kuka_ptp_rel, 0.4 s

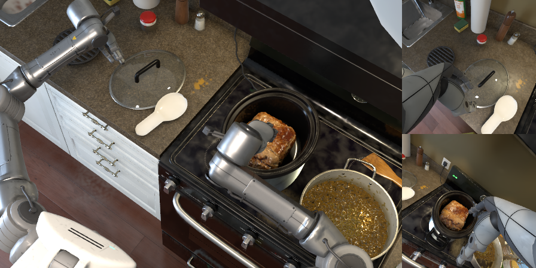R joints 91 52 -54 124 73 -102 86, 590 -77 348, 0 0 -100, 100 0 0, 104, tips 9 -10 133, 25 112 135, 7 113 135, -11 113 131. L joints 52 69 -29 87 77 -93 92, 699 473 203, 4 -60 -80, -45 -72 52, 32, tips 15 -27 134, 25 -75 135, 6 -75 135, -11 -75 131. Torso joints 762. Camera -30 -301 1487, 44 27 -86, 59 -81 5

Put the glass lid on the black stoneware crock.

R: PTP_REL {A1 0.05, A2 -0.03, A3 0.01, A4 0.06, A5 0.04, A6 -0.07, A7 0.09}
L: PTP_REL {A1 8.55, A2 -11.48, A3 -4.12, A4 -24.29, A5 -3.39, A6 1.59, A7 2.17}
L: GRIP(32.1)
